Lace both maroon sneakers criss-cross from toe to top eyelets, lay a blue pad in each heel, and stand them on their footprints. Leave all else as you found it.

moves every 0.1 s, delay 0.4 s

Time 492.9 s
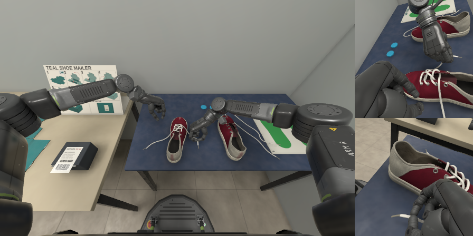C549 R528641330503592461400504503000t518539607i520551608m507544567r490541560l479541554e600567301 L479613346515595473413500452002t515465625i516441626m507457574r490460566l478461559e397556294 E500546

R498489499504520497500
R499489500504520497500
R499489500504520498500
R499489499504520498500e500476498
R498489499504520497500e501478497
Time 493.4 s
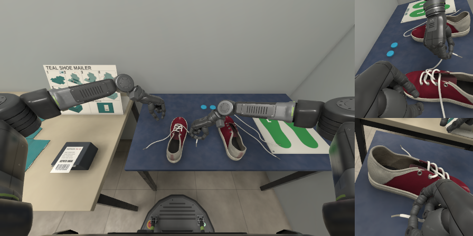C549 R527636330495594468407507537000t518539607i520551608m507544568r490541560l478540555e608558297 L479613346515595473413500452002t515465625i516441626m507457574r490460566l478461559e397556294 E500546

R498489499503519497500e500485498
R498489499503520498500e502495497
R498490499504520498500e507507495
R498488500504520498500e507513495
R499489500504520497500e504511498
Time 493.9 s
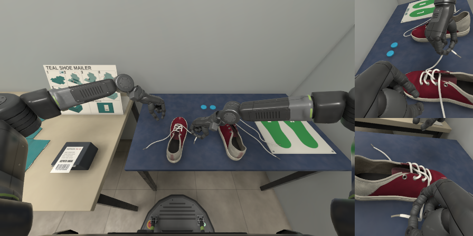C549 R526632331489597477425507566000t518539607i520551608m507544568r490541560l478540555e610546295 L479613346515595473413500452002t515465625i516441626m507457574r490460566l478461559e397556294 E500546

R498489500504520497500e499507502
R497490500504520497500
R497489500504520498500
R496490501504520498500
R493492502504519498500
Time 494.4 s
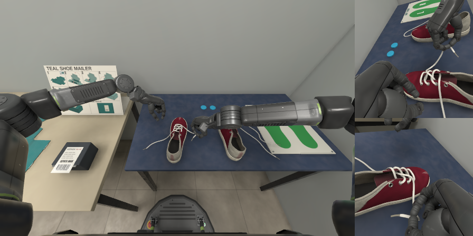C549 R525627331487598487452505587000t518539607i520551608m507544568r490541560l478540555e613547293 L479613346515595473413500452002t515465625i516441626m507457574r490460566l478461559e397556294 E500546

R486498505503513498500
R482505508501507499500
R486505507
R494502503500501500500
R500499499
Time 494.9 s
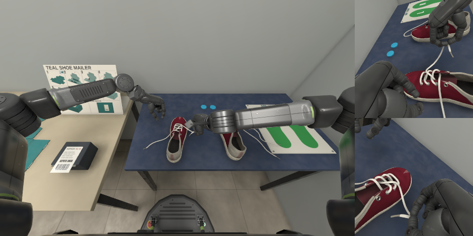C549 R522622332488599498483500599000t518539607i520551608m507544568r490541560l478540555e608549297 L479612346515595473413500452002t515465625i516441626m507457574r490460566l478461559e397556294 E500546

hold
hold
hold
hold
R500500499501505501500e496500502
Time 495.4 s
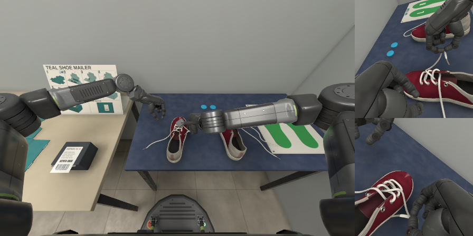C549 R518624334489599499487500599000t518539607i520551608m507544568r490541560l478540555e602551301 L479613346515595473413500452002t515465625i516441626m507457574r490460566l478461559e397556294 E500546

R500500497501510503500
R499500495501515505500
R499500495501518507500
R499500495501519507500
R499499496501518506500e493509504
R499499496500514505500e493505504
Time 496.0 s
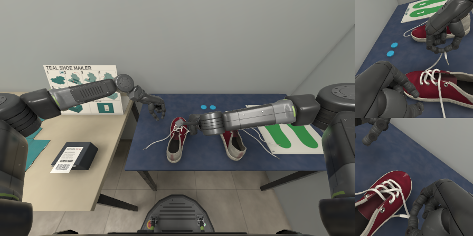C549 R518624334487599500493499600000t518539607i520551608m507544568r490541560l478540555e601552302 L479613346515595473413500452002t515465625i516441626m507457574r490460566l478461559e397556294 E500546

R499499497500510504500
hold
hold
hold
hold
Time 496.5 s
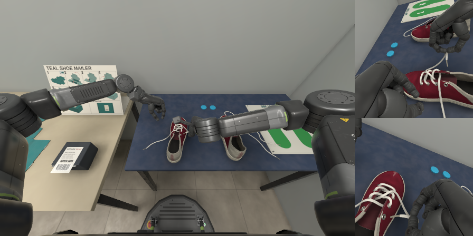C549 R517625333477597506523499597000t518539607i520551608m507544568r490541560l478540555e599557304 L479613346515595473413500452002t515465625i516441626m507457574r490460566l478461559e397556294 E500546

hold
R498501499
R495503499
R496503499
hold
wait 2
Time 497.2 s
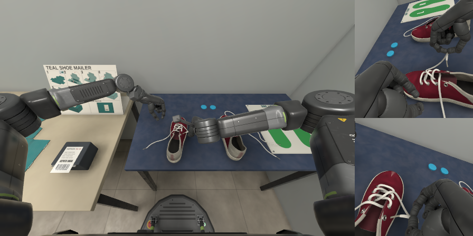C549 R517625332476597507527500596000t518539607i520551608m507544568r490541560l478540555e598558304 L479613346515595473413500452002t515465625i516441626m507457574r490460566l478461559e397556294 E500546

hold
hold
hold
R501499499
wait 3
R499499500
R498499500
hold
hold
R499500499
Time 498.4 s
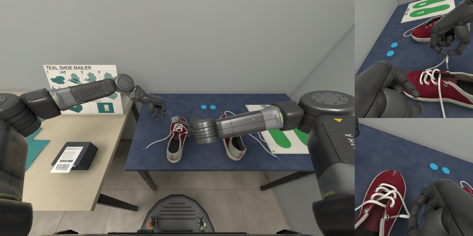C549 R516626332476597507527500596000t518539607i520551608m507544568r490541560l478540555e597559304 L479613346515595473413500452002t515465625i516441626m507457574r490460566l478461559e397556294 E500546

R498501499
R497502499
R496502499
hold
hold
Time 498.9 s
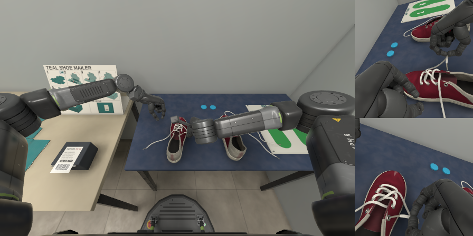C549 R515626332476597507527500596000t518539607i520551608m507544568r490541560l478540555e596559305 L479613346515595473413500452002t515465625i516441626m507457574r490460566l478461559e397556294 E500546

hold
hold
hold
R501502499500499505500
R500505499499498510500
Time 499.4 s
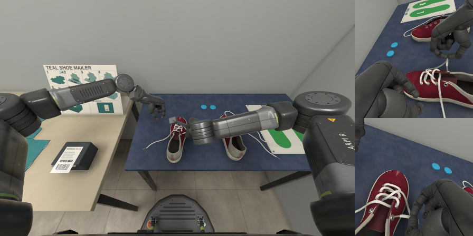C549 R514627332476597507527500596000t518539607i520551608m507544568r490541560l478540555e595560305 L479613346515595473413500452002t515465625i516441626m507457574r490460566l478461559e397556294 E500546

R499506499499498513500
R497505499499499512500
R496504500499497508500e508504494
R494504501500494503500
R493502502501490496500
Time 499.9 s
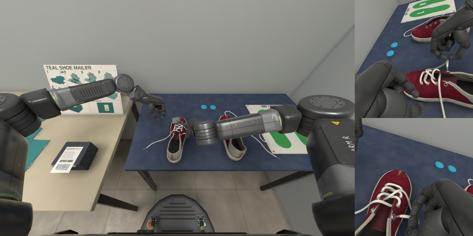C549 R513628332468595505525503597000t518539607i520551608m507544568r490541560l478540555e598561304 L480613346515595473413500452002t515465625i516441626m507457574r490460566l478461559e397556294 E500546

R492501500503488491500
R492499500508488489500
R494499499513489490500
R495499498515489491500e491501505
R496499498515490493500e492501504
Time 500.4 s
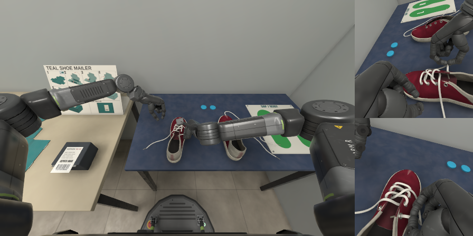C549 R510631333462593501515505599000t518539607i520551608m507544568r490541560l478540555e601564302 L479613346515595473413500452002t515465625i516441626m507457574r490460566l478461559e397556294 E500546

R497499499513492494500
R498499499509494496500
R499499499505497498500
R500499499
hold
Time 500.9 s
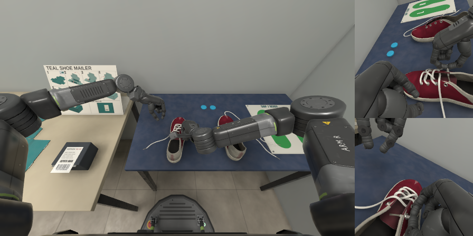C549 R508631333475595517496482598000t518539607i520551608m507544568r490541560l478540555e596563305 L479613346515595473413500452002t515465625i516441626m507457574r490460566l478461559e397556294 E500546

hold
Rt500502499i500498498m500500501r500500501
Rt499499499i499503499m500500503r500500502l500500502
Rt499495500i498509500m500500505r500499505
Rt499493500i498510500m499500505
Rl500500502
Rr500500502
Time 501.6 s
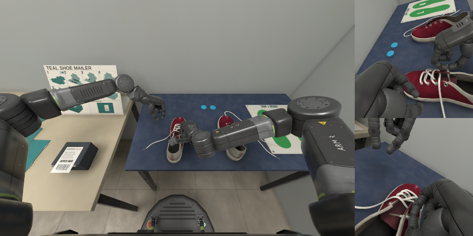C549 R507631333477595522491476597000t518539607i520551608m507544569r490541561l478540555e595564305 L479613346515595473413500452002t515465625i516441626m507457574r490460566l478461559e397556294 E500546

hold
Rl501499502
R503495498
R508488497500499500500
R512482498500496499500
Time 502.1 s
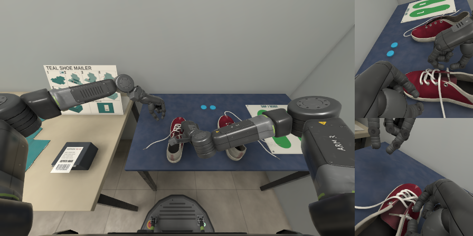C549 R508631333477595522492476597006t517532606i518561608m506544574r490540566l478540558e595564305 L479613346515595473413500452002t515465625i516441626m507457574r490460566l478461559e397556294 E500546

R513482500499491497500
R514484503498486496500e521472488
R513487505497483496500e520470487
R513488507497482496500
R512489506497482495500
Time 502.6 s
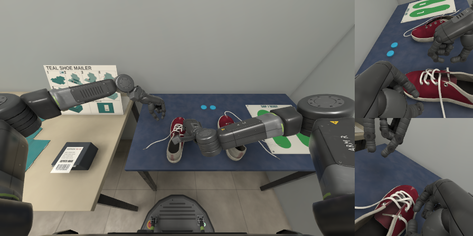C549 R511626333477595521488476596006t517532606i518562608m506544574r490540566l479539560e598561303 L479613346515595473413500452002t515465625i516441626m507457574r490460566l478461559e397556294 E500546

R512488507497482495500
R512489506497481495500
R512489506497481496500e503471491
R511489506497482496500e497470494
R510489505497483496500e492467496
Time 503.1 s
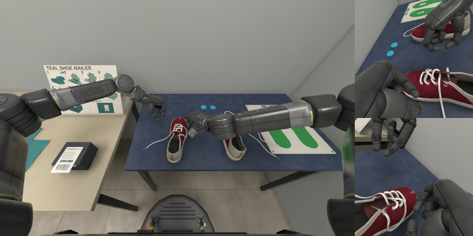C549 R517621336481598510459482589006t517532606i518562608m506544574r490540566l479539560e608547297 L479613346515595473413500452002t515465625i516441626m507457574r490460566l478461559e397556294 E500546

R508492504498486497500e486468499
R506492501497487497500e478463501
R506494502498490497500e473462502 Lt500502500i500499500
R507493505500492497500e480474501 L500498497501500501500i500498500
R507493505500492498500e493490499 L501497496503500501500
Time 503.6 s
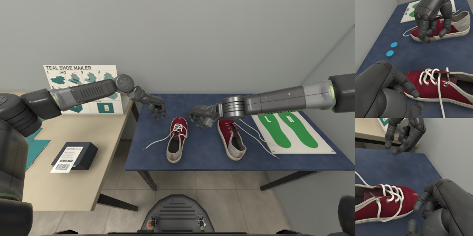C549 R523616339486599500432490573006t517532606i518562608m506544574r490540566l479539560e608532294 L479613346515595473413500452002t515465625i516441626m507457574r490460566l478461559e397556294 E500546

R504495501498491498500e508509499 L502497496504500502500
R503495500498491499500e518520498 L502497496504500502500
R505494501498491498500e523530498 L503495494506500503500
R507494503499490498500e521531498 L504493491509500505500
R507494503499490498500e516529499 L505493489510500506500
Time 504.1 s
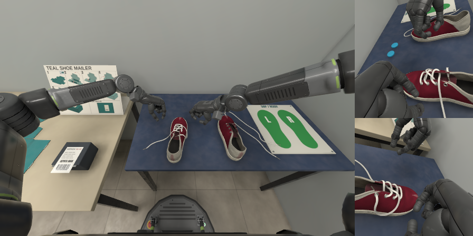C549 R526613341491600497421495562006t517532606i518562608m506544574r490540566l479539560e600518293 L480612345514596476413501452004t515467625i516439626m507457574r490460566l478461559e397555293 E500546

R505494501499492498500 L504493491509500505500
R503496500499495499500 L502495494506500503500
hold
L500499499501500500500
R500499499
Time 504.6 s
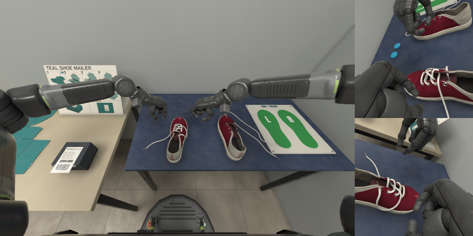C549 R529610343495600493412499548006t517532606i518562608m506544574r490540566l479539560e609530292 L481610343507599488413500451004t515467625i516439626m507457574r490460566l478461559e395550292 E500546

hold
L500499498500499500500
L502500497500496501500
L505501496500492502500
L509503494501487503500e507486504
L511504493501483503500e509484505
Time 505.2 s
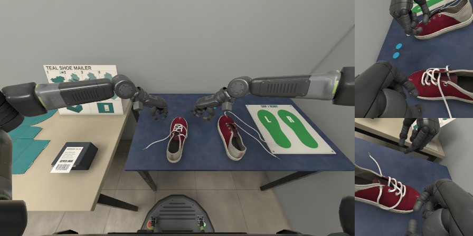C549 R529610343496600492411500545006t517532606i518562608m506544574r490540566l479539560e610533292 L481610342505600492413500451004t515467625i516439626m507457574r490460566l478461559e394548292 E500546

L513504492501481503500e512486507
L513504491500481502500e513491508
L514504491500480502500e516494510
L513505492501480503500
L513503492501480503500
